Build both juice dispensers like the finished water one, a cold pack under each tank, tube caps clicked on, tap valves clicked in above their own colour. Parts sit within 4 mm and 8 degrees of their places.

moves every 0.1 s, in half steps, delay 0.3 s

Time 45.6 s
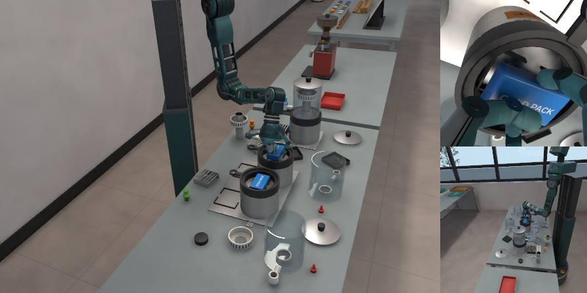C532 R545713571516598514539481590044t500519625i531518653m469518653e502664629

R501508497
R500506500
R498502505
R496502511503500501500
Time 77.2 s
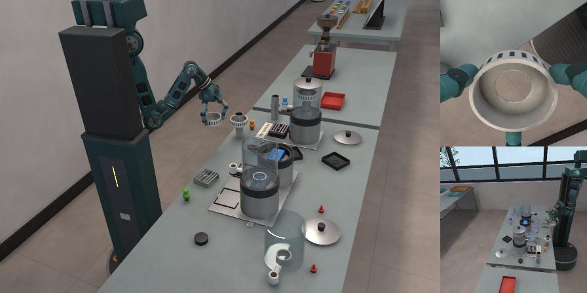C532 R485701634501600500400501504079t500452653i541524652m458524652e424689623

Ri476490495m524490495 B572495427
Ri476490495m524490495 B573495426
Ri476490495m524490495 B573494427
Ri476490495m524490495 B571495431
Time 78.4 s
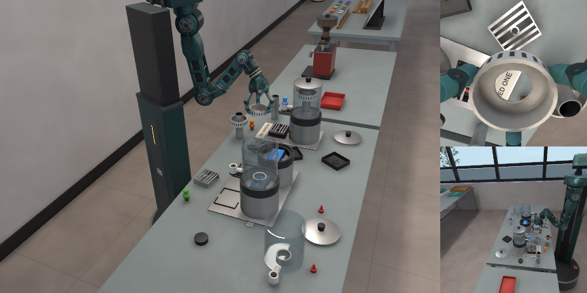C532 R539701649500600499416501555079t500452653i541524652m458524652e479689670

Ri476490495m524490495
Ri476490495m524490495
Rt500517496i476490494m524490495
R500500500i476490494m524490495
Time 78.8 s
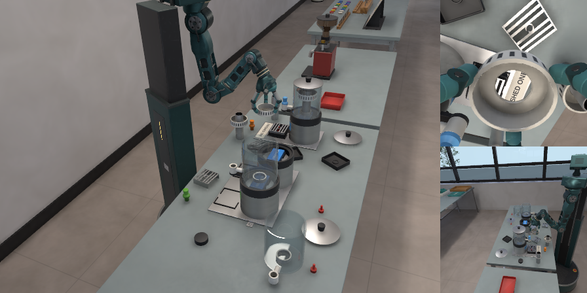C532 R545701649500600499419501558079t500452653i541524652m458524652e484689673

Ri476490495m524490495
Ri476490495m524490495
Ri476490495m524491495
Ri476490495m524491495
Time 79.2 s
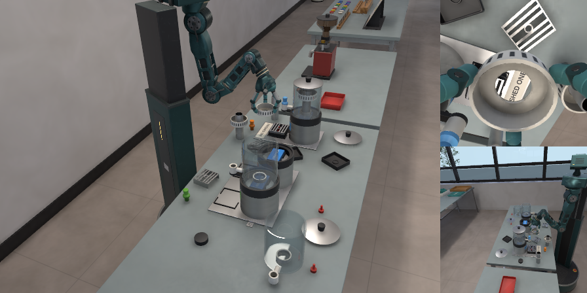C532 R544701649501600499419501558079t500452652i541524652m458524652e484689673

Ri476491495m524491495
Ri476491495m524491495
R500498509500498500500i476491495m524491495 B500500500
R496494531500496500500i476491495m524491495
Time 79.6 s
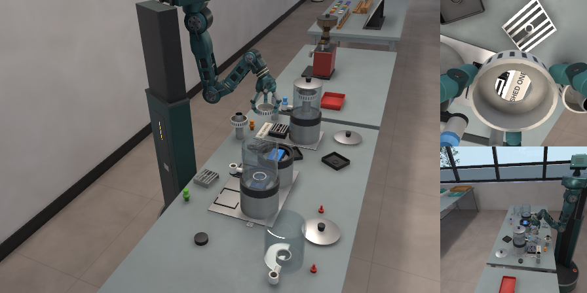C532 R544701649501600499419501559079t500452652i541524652m458524652e484689673

R494488559499492503500i476491495m524491495
R492484582499486503500i476491495m524491495
R496482598499484503500i475491495m524491495
R500484606501482502500i475491495m524491495
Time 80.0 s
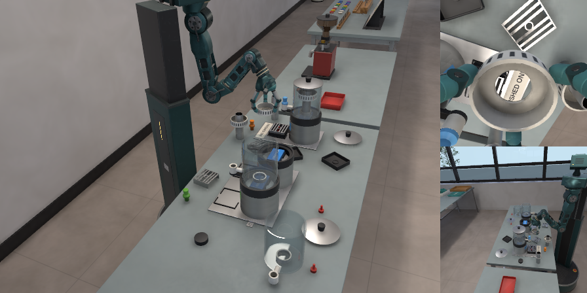C532 R544700653500600499418501557079t500452652i541524652m458524652e483689674

R509486605502480499500i475491495m525491495
R523492603502478499500i475491494m525491495
R535498599502478499500t500516497i475491494m525491495
R544506596503476501500i475491494m525491495
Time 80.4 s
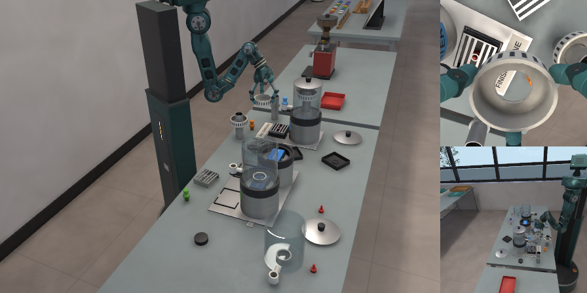C532 R543697673499600498412500547079t500452652i541524652m458524652e485689678

R551510593503476501500i475491494m525491495
R559514589502476499500i475491494m525491495
R557518581504480498500i475491494m525491495
R550524571504482498500i475491494m525491495
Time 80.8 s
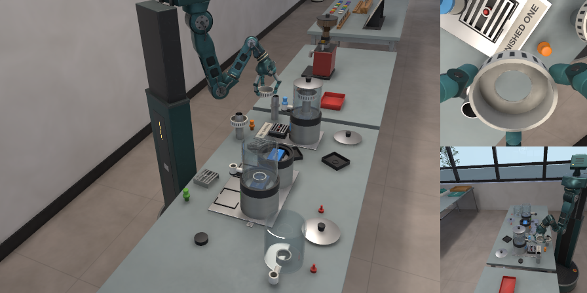C532 R552697695499600499404500530079t500452652i541524652m458524652e493687684

R539528554502486499500i475491494m525491495
R523534528502492499500i475491494m525491495
R510532511502496499500i475491494m525491495
Ri475491494m525491495
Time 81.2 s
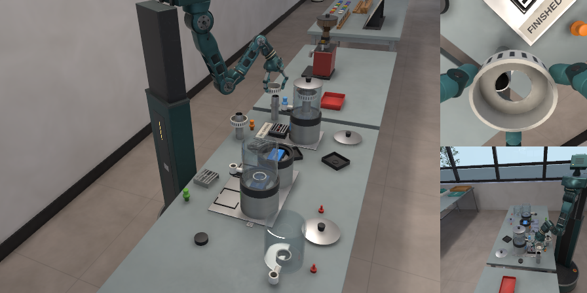C532 R561701709500600499402500518079t500452652i541524652m458524652e499685689

Ri475491494m525491495
Ri475491494m525491495
Ri475491494m525491495
R502508499i475491494m525491495
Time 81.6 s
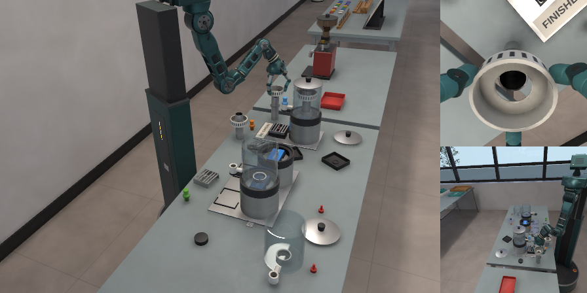C532 R563706712500600500401500515079t500452652i541524652m458524652e498685689

R502524499i475491494m525491495
R502538499i475491494m525491495
R500542500i475491494m525491495
R500540500i475491494m525491495
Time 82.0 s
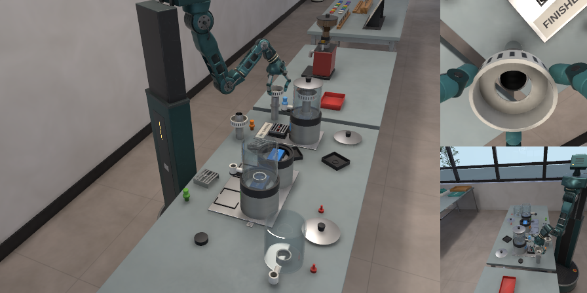C532 R564707712500600500401500515079t500452652i541524652m458524652e497686688

R500538500i475491494m525492495
R500536500i475491494m525492495
R500532500i475491494m525492495
R500528500i475491494m525492495
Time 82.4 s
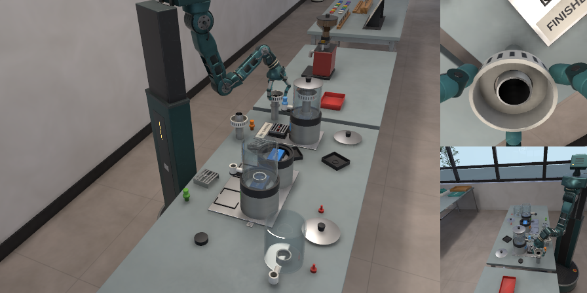C532 R564717712500600500401500515079t500452652i541524652m458524652e493687687

R500524500i475491494m525492495
R500518500i474491494m525492495
Ri474491494m526492495
Rt500515497i474491494m526492495
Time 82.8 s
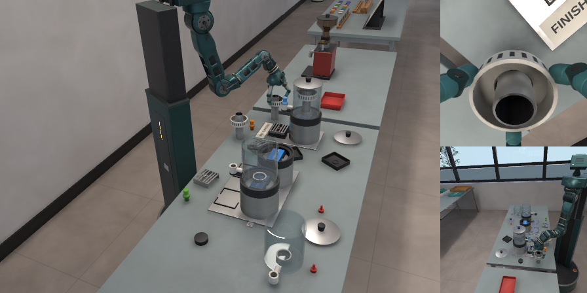C532 R564722712500600500401500515079t500452652i541524652m458524652e491687685

Ri474491494m526492495
R500502500i474492494m526492494
Rt500509499i484495498m516495498
Rt500502500i497499500m503499500
R500500500t500499500i501500500m499500500
R500498500t500499500i501501500m499501500
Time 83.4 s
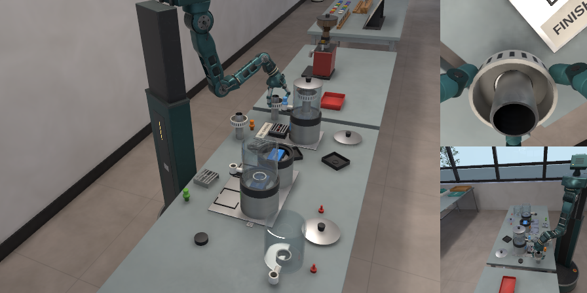C532 R564724712500600500401500515082t500451652i542524653m457525653e491687685

R500490500t500498500i501501500m499501500
R500470500t500498500i502501500m498501500
R500452500t500494500i505503500m495503500
R500448500t500496500m496502500
R500454500t500497500
R500462500
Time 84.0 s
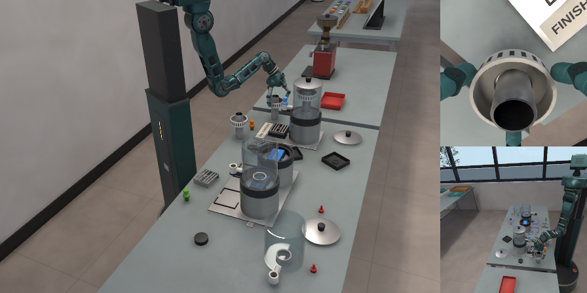C532 R564720712500600500401500515086t500448652i544526653m455526653e493687686

R500472500
R500486500
hold
hold
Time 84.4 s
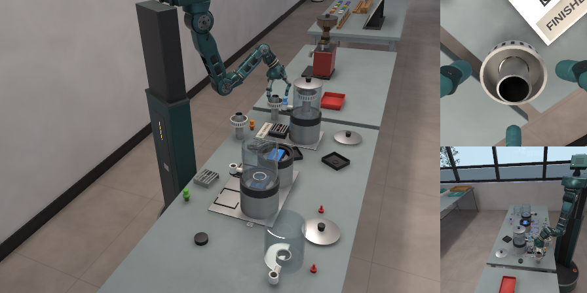C532 R564711712500600500401500515094t500444652i548528653m452528653e496686688

R523488497t500502500i499499500m501499500
R549480495498498501500t500506500i496498500m504498500
R577482492496496502500
R591494490496496502500t500505500i496498500m504498500
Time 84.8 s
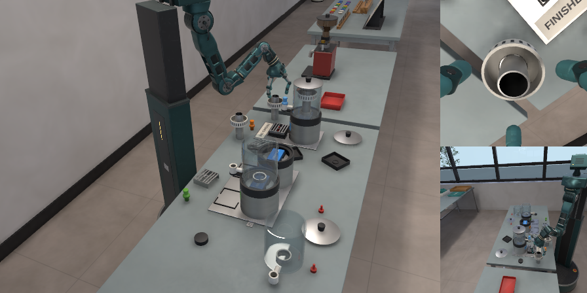C532 R564710712500600500401500515094t500444652i548528653m452528653e497685688

R597516487497496499500t500504500i496498500m504498500
R590540483i496498500m504498500
R579560475t500509499i489494498m511494498
R572568466t500501500i498499500m502499500
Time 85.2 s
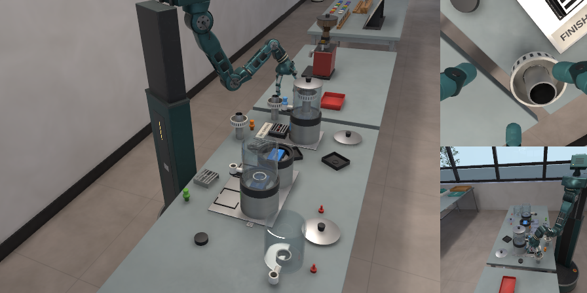C532 R580707710499600498401499513084t500451652i544526653m456525653e511680691

R563574457501502497500
R554576452503504496500
R540574455504504498500
R528566463503504496500
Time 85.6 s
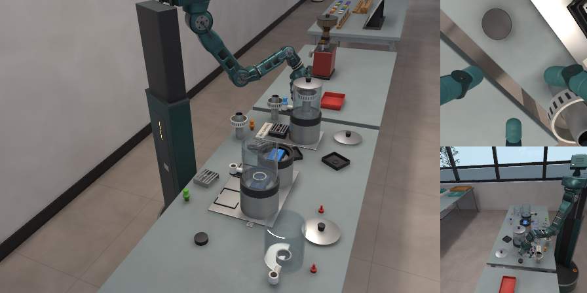C532 R596719704499600497401499512071t500456652i538522652m462522652e519676689

R515556477503502496500
R506542490
R501524497
hold
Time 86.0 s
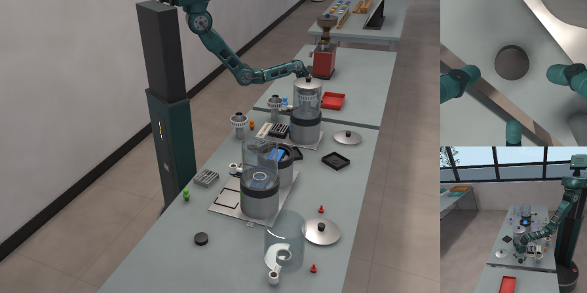C532 R604734695500600500401500515076t500454652i540523652m460523652e522674685

R498502501
R498500501
hold
hold
